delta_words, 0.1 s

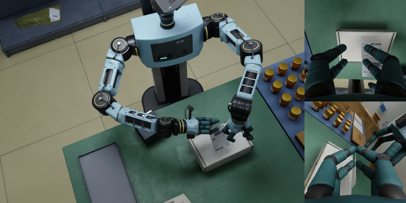R 108 1380 663, 95 27 14, 29 -70 -65, 0, tips 18 -5 131, 19 8 131, -19 8 130, -19 -6 131. L 192 1376 615, 2 100 -2, -92 1 -40, 35, tips 18 26 131, 19 -26 131, -19 -25 131, -19 25 131. Base. Camera 2368, -10 86 50, 99 12 0

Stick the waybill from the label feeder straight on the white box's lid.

R down 1 tipaway 0 open 1t500502499i500496499m500496498r500504498 L right 0 tipaway 0 open 1i500500500m500500500r500500500 B500500500
